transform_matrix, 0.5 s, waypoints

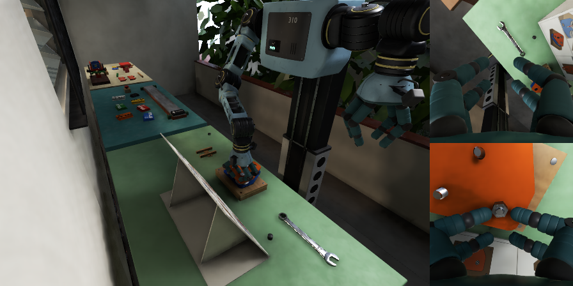R 343 86 59, 0 1 -100, -31 95 0, 19, tips 19 -18 109, 19 18 109, -19 17 109, -19 -18 109. L 261 430 382, 0 0 -100, 79 -61 0, 30, tips 19 23 131, 19 -23 131, -19 -23 131, -19 23 131. Base. Camera 746 645 620, -41 -76 -50, -88 48 -2
right matrix: -0.952 -0.307 0.001 0.343 -0.307 0.952 0.006 0.086 -0.003 0.005 -1.000 0.059; gripper: 0.019; thumb: 0.019 -0.018 0.109; index: 0.019 0.018 0.109; middle: -0.019 0.017 0.109; ring: -0.019 -0.018 0.109
left matrix: 0.608 0.794 0.002 0.261 0.794 -0.608 0.003 0.430 0.003 0.000 -1.000 0.382; gripper: 0.030; thumb: 0.019 0.023 0.131; index: 0.019 -0.023 0.131; middle: -0.019 -0.023 0.131; ring: -0.019 0.023 0.131
base: 0.000 0.000 0.000

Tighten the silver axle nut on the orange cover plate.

right matrix: -0.028 -1.000 -0.002 0.326 -1.000 0.028 0.000 0.099 0.000 0.002 -1.000 0.060; gripper: 0.020; index: 0.019 0.019 0.109; middle: -0.019 0.017 0.108
left matrix: 0.608 0.794 0.002 0.261 0.794 -0.608 0.003 0.430 0.004 0.000 -1.000 0.382; ring: -0.019 0.022 0.131
